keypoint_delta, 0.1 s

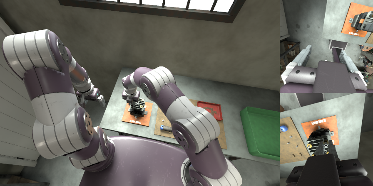R -50 740 406, 0 100 0, -97 0 23, 17. L -250 633 348, 0 100 -1, 98 0 -20, 94. Base. Camera 1717, 0 84 55, 100 0 0

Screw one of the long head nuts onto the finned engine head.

R500500500482500498520500502 L500500500 B500500500
